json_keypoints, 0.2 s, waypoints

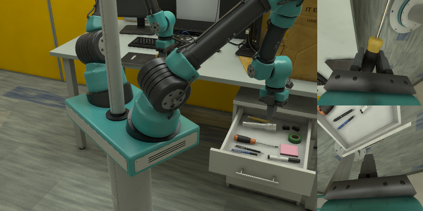R 482 -286 280, -4 -5 -100, 24 -97 4, 0. L 436 321 332, -1 -1 -100, -94 -35 1, 33. Camera -557 -971 990, 51 70 -49, 80 -60 -2
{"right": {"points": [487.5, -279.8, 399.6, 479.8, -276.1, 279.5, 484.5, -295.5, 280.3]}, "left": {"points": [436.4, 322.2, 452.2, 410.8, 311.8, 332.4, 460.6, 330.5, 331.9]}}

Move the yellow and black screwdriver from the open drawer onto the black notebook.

{"right": {"points": [457.8, -292.3, 357.8, 449.1, -289.9, 237.7, 455.2, -308.9, 238.5]}, "left": {"points": [433.3, 372.8, 453.8, 423.4, 369.7, 333.9, 442.3, 376.2, 333.8]}}
